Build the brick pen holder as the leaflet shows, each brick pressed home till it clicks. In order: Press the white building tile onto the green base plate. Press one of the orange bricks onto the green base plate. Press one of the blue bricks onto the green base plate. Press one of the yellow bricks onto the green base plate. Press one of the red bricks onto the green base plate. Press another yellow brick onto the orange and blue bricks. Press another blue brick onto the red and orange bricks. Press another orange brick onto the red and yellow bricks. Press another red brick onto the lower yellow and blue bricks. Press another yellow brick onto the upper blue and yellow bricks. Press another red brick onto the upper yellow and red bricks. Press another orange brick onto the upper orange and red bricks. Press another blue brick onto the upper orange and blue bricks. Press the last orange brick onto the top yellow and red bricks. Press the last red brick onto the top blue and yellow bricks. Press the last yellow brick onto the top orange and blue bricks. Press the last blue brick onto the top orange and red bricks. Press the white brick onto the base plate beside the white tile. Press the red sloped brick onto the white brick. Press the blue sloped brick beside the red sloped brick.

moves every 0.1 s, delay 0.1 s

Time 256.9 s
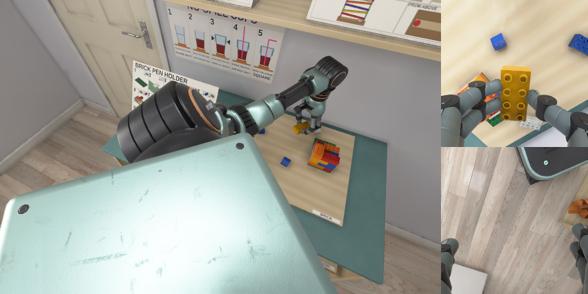C556 R575712170500600500501500600126t500425646i512574647m488574647e507622144 L580650378500600500459500591025t500521644i512479646m488479646e512608340 E571555

hold
hold
hold
hold
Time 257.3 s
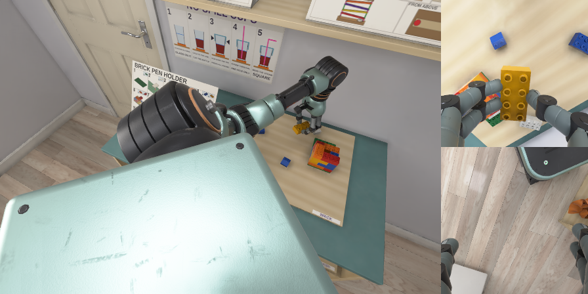C556 R575712169500600500501500600126t500425646i512574647m488574647e507622143 L580651377500600500459500591025t500521644i512479646m488479646e511608339 E571555

hold
hold
hold
R499502500 L499502499
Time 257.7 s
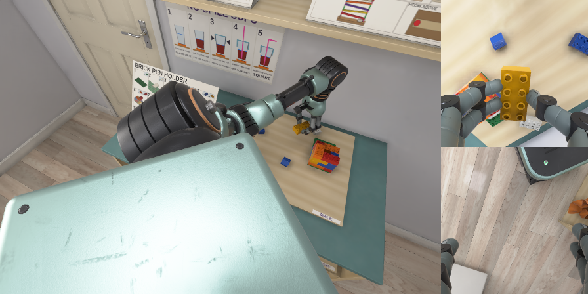C556 R575712169500600500501500600126t500425646i512574647m488574647e507622143 L580651377500600500459500591025t500521644i512479646m488479646e511608339 E571555

R499508499e500509500 L499507499e500508500
R499515499e500517499 L499514499e501517500
R499521500e500522500 L499520499e501522500
R500525500e501523503 L499525500e500522499
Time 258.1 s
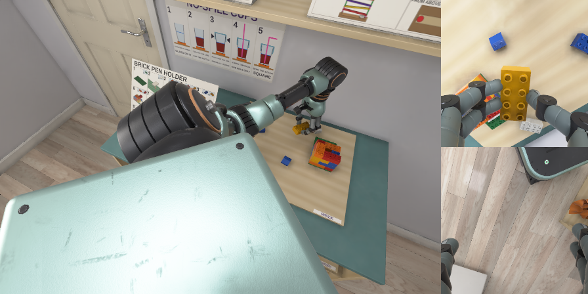C556 R575712169500600500501500600126t500425646i512574647m488574647e507622143 L580651377500600500459500591025t500521644i512479646m488479646e511608339 E571555

R500525500e501522503 L499525500e500522499
R499522499e501521501 L499521499e501521499
R499520499e500521500 L499519499e501521500
R499519499e500521500 L499519499e501520500
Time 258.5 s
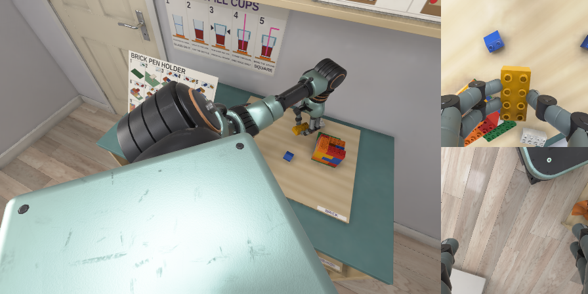C556 R575714169500600500501500600126t500425646i512574647m488574647e507622144 L579653377500600500459500591025t500521644i512479646m488479646e511608339 E571555

R499520500e500521500 L499519499e501520500
R499521500e500521501 L499520499e501521500
R500520500e500521500 L499519500e501521500
R500519499e500521500 L499519500e501521500
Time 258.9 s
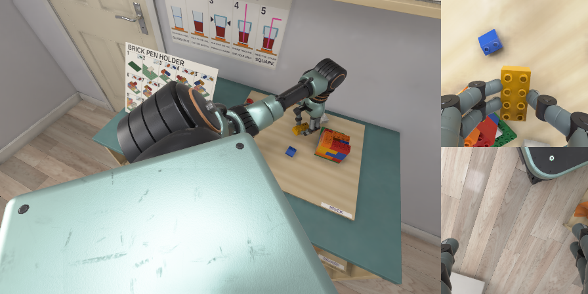C556 R575714169500600500501500600126t500425646i512574647m488574647e507622144 L579653377500600500459500591025t500521644i512479646m488479646e511608339 E571555

R499519499e500521500 L499519499e501521500
R499519499e500521499 L499518499e501520500
R499514500e499519497 L499513499e501519501
R500507500e500512498 L500506500e501511501
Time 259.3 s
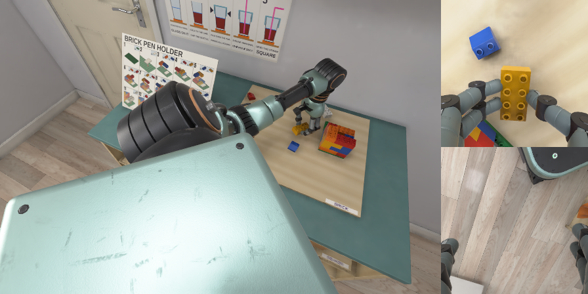C556 R575713169500600500501500600126t500425646i512574647m488574647e507622144 L579652377500600500459500591025t500521644i512479646m488479646e511608339 E571555

hold
hold
hold
hold
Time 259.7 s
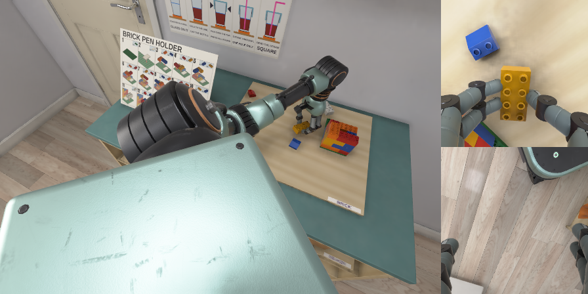C556 R575712169500600500501500600126t500425646i512574647m488574647e507622143 L580651377500600500459500591025t500521644i512479646m488479646e511608339 E571555

L499484499
L500467500
R499499499 L508458503500496500500
L518457506500492500500
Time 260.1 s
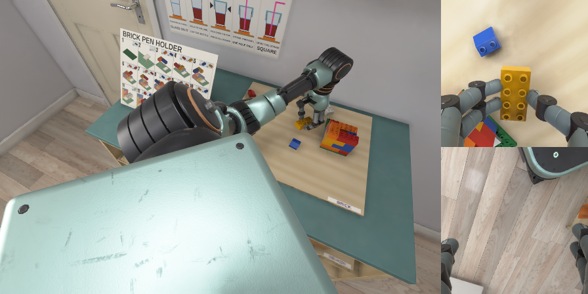C556 R575712169500600500501500600126t500425646i512574647m488574647e507622143 L580642378500600500459500591025t500521644i512479646m488479646e512606341 E571555

L537464507500485500500
R500500500 L551475505500478500500
L558483496500473500500t500470486i500526490m500526488
L557489485501472500500
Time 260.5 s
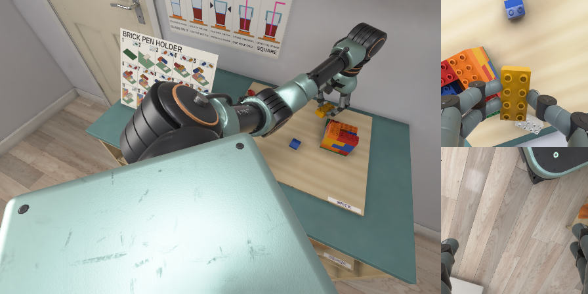C556 R575712169500600500501500600126t500425646i512574647m488574647e507622143 L597629380500600499437501578025t500521644i512479646m488479646e530595340 E571555

L550494472501473500500
L542498466501476500500
L529502470501482499500
L516505480501489499500
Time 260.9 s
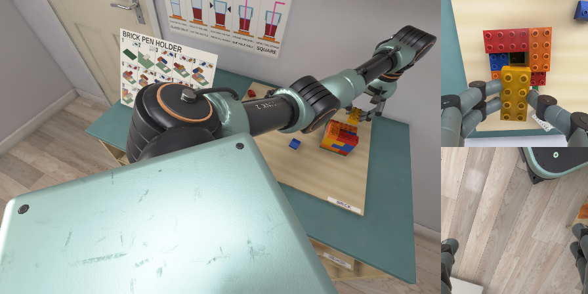C556 R575712169500600500501500600126t500425646i512574647m488574647e506622143 L617627369500600500413500550025t500521644i512479646m488479646e548579331 E571555

L506507491
L501506497
L499504500
hold
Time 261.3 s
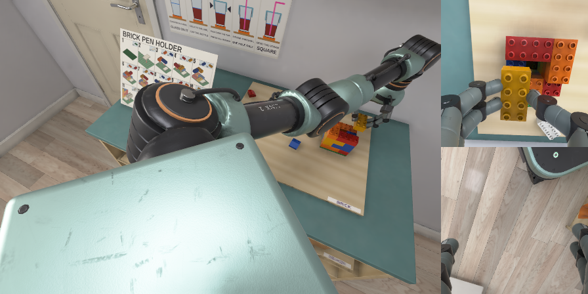C556 R575712169500600500501500600126t500425646i512574647m488574647e506622143 L620630366500600500410500544025t500521644i512479646m488479646e550578328 E571555

hold
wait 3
L497499500
hold
hold
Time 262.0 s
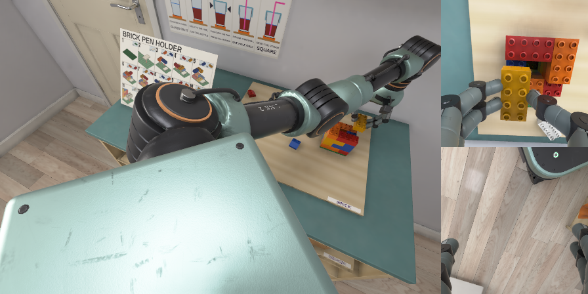C556 R575712169500600500501500600126t500425646i512574647m488574647e507622143 L620630366500600500410500544025t500521644i512479646m488479646e550579328 E571555

hold
L499507499498499500500
L498514499497499499500
L498516499
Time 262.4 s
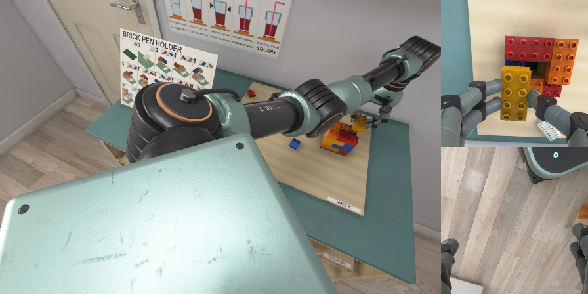C556 R575712169500600500501500600126t500425646i512574647m488574647e507622143 L620632366500600499410501543025t500521644i512479646m488479646e550579328 E571555

L498514499
L498510498
L498505498
L499503498
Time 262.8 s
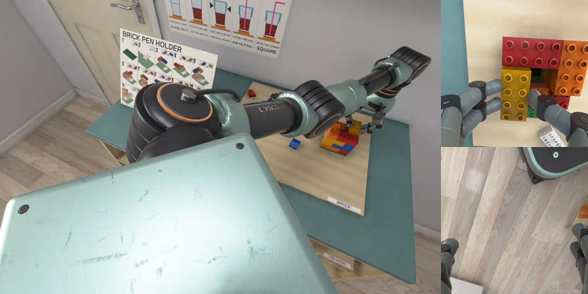C556 R575712169500600500501500600126t500425646i512574647m488574647e507622143 L619638365501600498410502543025t500521644i512479646m488479646e549580328 E571555

L499503499
L499507499
L498513499499500500500
L498518500
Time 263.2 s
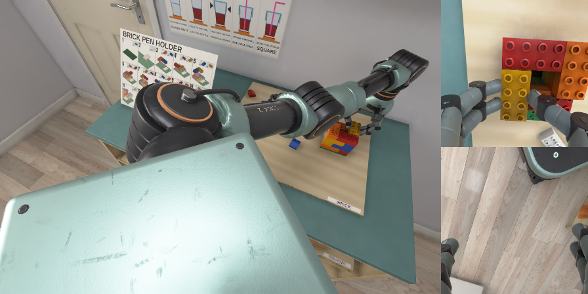C556 R575712169500600500501500600126t500425646i512574647m488574647e507622143 L620639365501600498410502543025t500522644i512480646m488480646e550580328 E571555

L498522500498500500500t500469484m500523491
L498521500498500499500
L498520500498500499500
L498520500498500500500
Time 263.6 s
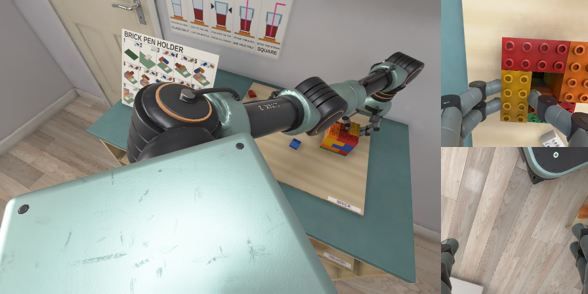C556 R576712170500600500501500600126t500425646i512574647m488574647e508622145 L621641367504600497410505543025t500522644i512480646m488480645e551579330 E571555

hold
hold
L498512499499500502500t500476490i500520493m500518494
L498505499500500503500t500492497i500507498m500506498
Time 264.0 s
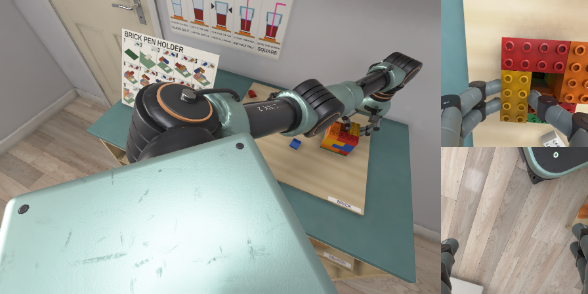C556 R576712170500600500501500600126t500425646i512574647m488574647e508622145 L621641367505600496410506543025t500521643i512480646m488480645e551580330 E571555

L499501499501500503500t500501500i500499500m500499500
L498498499501500502500t500502500i500498500m500498500
L498496499t500502500i500497500m500497500
L498494499
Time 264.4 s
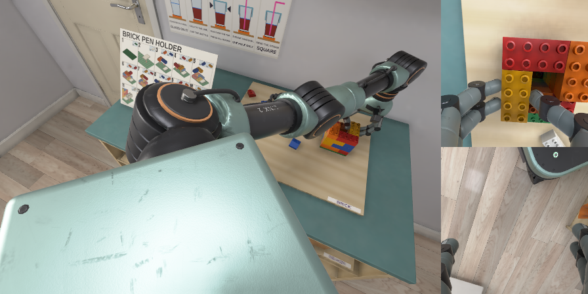C556 R575712169500600500501500600126t500425646i512574647m488574647e507622143 L620640365501600497410502543029t500524644i512478646m488478645e549580328 E571555

L498483500m500499500
L497473500
L491473504500499500500t500500501i500497501m500498501
L482481509500497500500t500502501i500497500m500497501
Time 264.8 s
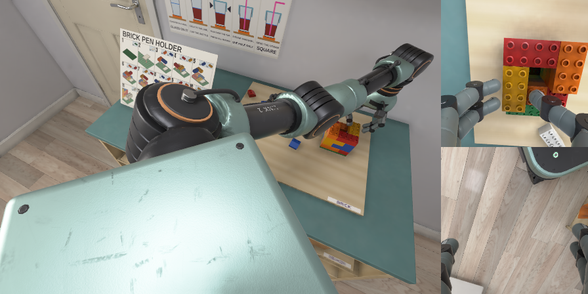C556 R575712169500600500501500600126t500425646i512574647m488574647e507622143 L619634365501600497410502543032t500525644i512476646m488476645e549581328 E571555

L467489519500494500500t500502501i500497500
L455495526500491501500t500502501i500498500
L449501530500490501500
L449504529500491500500
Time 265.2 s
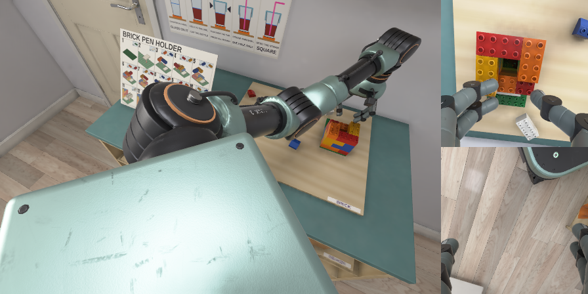C556 R575712169500600500501500600126t500425646i512574647m488574647e506622143 L607629373501600498406502535036t500527645i512473646m488474646e540589334 E571555

L449508529500491501500t500501500
L450511529501490501500
L450514529501490501500
L450517529500491500500
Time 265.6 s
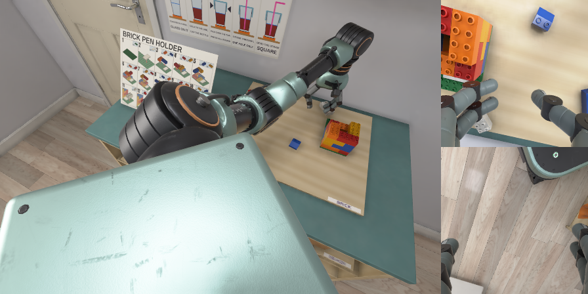C556 R575712169500600500501500600126t500425646i512574647m488574647e507622143 L586632385501600499402501522038t500528645i512473646m488474646e522597344 E571555

L451518528500491500500
L451518528500491500500
L452517527500491501500
L454517526500491501500
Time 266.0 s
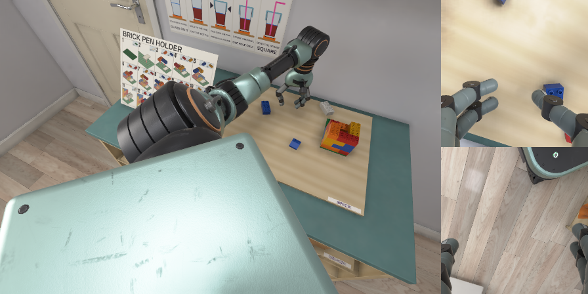C556 R575712169500600500501500600126t500425646i512574647m488574647e507622143 L565640398501600500400501508038t500529645i512473646m488474646e501598352 E571555

L467514519501493500500
L479511512501496500500
L490506504
hold
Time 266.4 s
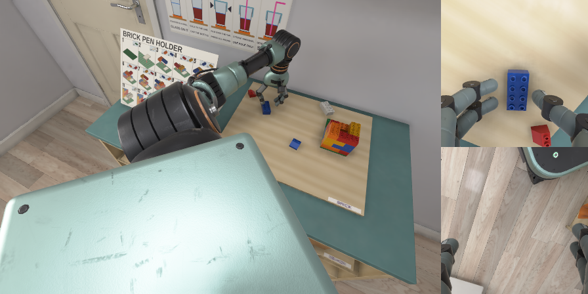C556 R575712169500600500501500600126t500425646i512574647m488574647e507622143 L550647406500600500400500498038t500529645i512473646m488474646e489595356 E571555

hold
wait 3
L500498499
hold
hold
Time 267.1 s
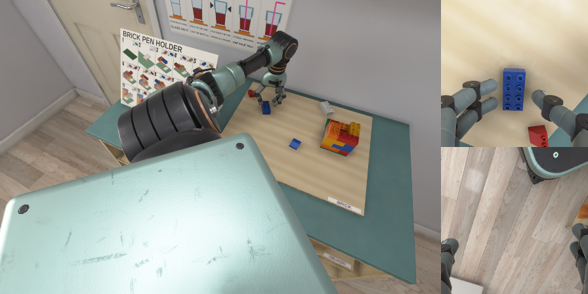C556 R575712169500600500501500600126t500425646i512574647m488574647e507622143 L549647407500600500400500498038t500529645i512473646m488474646e488594356 E571555

L500499499
hold
hold
L500511499
L500522499t500496500i500504500m500503500
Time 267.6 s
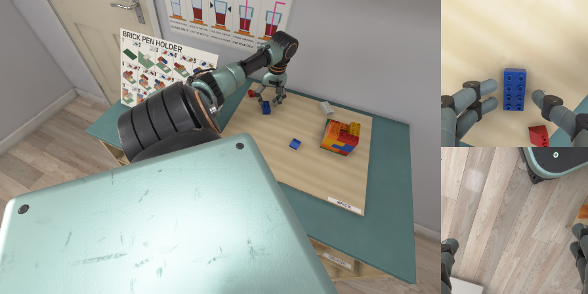C556 R575712169500600500501500600126t500425646i512574647m488574647e507622143 L550647407500600500400500498038t500529645i512473646m488474646e488595356 E571555

L500521499i500505500m500504500
L499513500t500496500
L499505499t500496500i500505500m500504500
Lt500496500i500505500m500504500
